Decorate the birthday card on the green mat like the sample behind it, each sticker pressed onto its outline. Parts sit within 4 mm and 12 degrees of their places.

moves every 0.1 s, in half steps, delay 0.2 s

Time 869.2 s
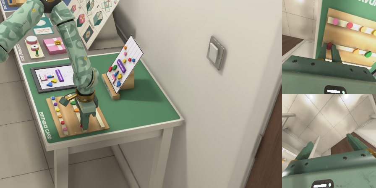C537 R485727376500600500514500599110e421699355 L477777563500600500462500592017e440667592

L480470532
L467476557
L454482578
L446488591503500500500
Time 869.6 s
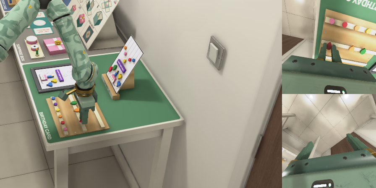C537 R485727376500600500514500599110e421699355 L475772566501600499462501592017e434665595

L443494593
L441498594
L441500594
L442500596
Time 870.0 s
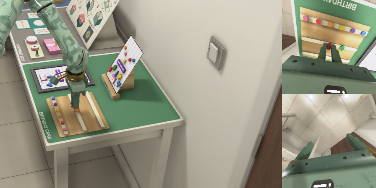C537 R485727376500600500514500599110e421699355 L464769584501600499462501592017e415665604

L442502596
L442502596
L444502597
L444504597
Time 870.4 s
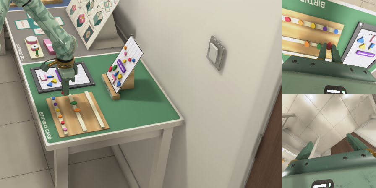C537 R485727376500600500514500599110e421699355 L452770603501600499462501592017e401663606

L444506597
L442506596
L443506593
L446506591
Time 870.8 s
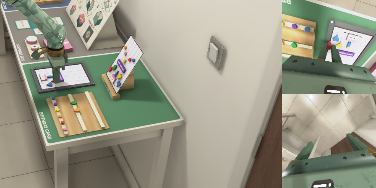C537 R485727376500600500514500599110e421699355 L440771624500600499462501592017e391665608

L451506581
L459506566
L470504551
L480502532
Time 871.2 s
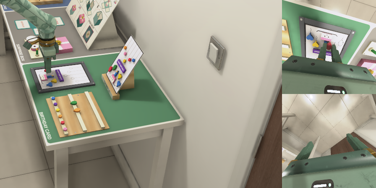C537 R485727376500600500514500599110e421699355 L428773642500600499462501592017e384670610

L490500513
hold
hold
hold
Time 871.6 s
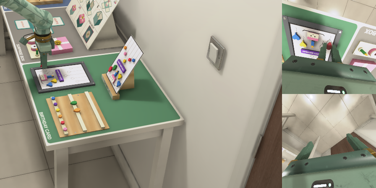C537 R485727376500600500514500599110e421699355 L423774650500600500462500592017e383673611

L500510500502498499500
L500520500502496499500
L500522500
L498518501
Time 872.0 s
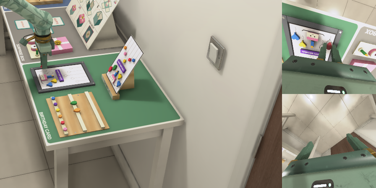C537 R485727376500600500514500599110e421699355 L423775649500600500461500592017e383673611

L500516500
L500512500
L500508500
L500510500
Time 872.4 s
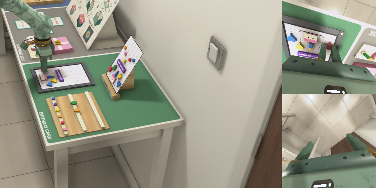C537 R485727376500600500514500599110e421699355 L423779650500600501460500592017e384675612

hold
hold
hold
L499510498498500501510
L499510498498500501506
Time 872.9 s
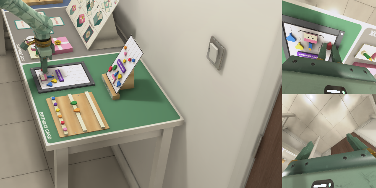C537 R485727376500600500514500599110e421699355 L423779650500600501460499592017e385675612

hold
L498508504499500498500
L497500503
L497482503
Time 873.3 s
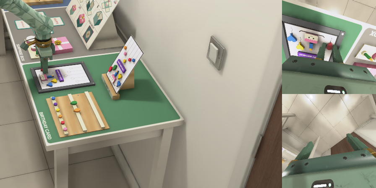C537 R485727376500600500514500599110e421699355 L424779649500600501460499592022e385676612

L506466492
L521460472
L538464449500502500500
L556472429
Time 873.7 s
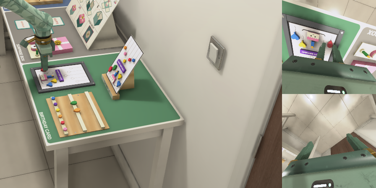C537 R485727377500600499514500599110e422699355 L424775648500600500460500592023e384673611

L565480419
L570488412498500501500
L568492411
L568496411
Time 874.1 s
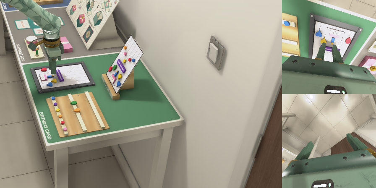C537 R485727376500600499514500599110e421699355 L437769633500600501460500592023e387667608

L570500412499502498500
L570502412
L564504417
L557506425
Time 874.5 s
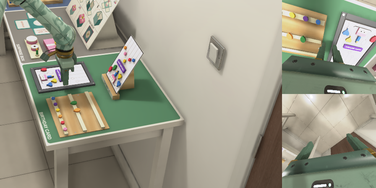C537 R485727376500600499514500599110e421699355 L452768614500600501461499592023e398664607

L548506439
L538508452
L525504471
L509502489
